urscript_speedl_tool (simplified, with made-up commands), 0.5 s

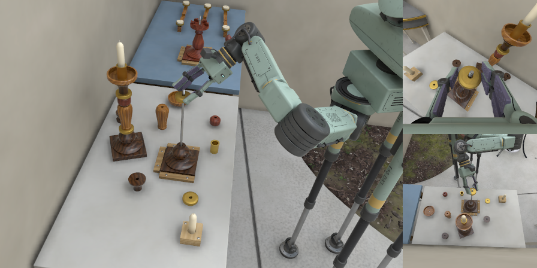R -2 667 935, -72 64 -25, -45 -16 88, 49. Camera 978, 5 66 75, 100 -7 0

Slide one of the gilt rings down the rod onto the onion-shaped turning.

speedl(in_tool([-0.162, -0.035, 0.138, 0.00, 0.00, 0.00]), a=5)
rq_move(169)
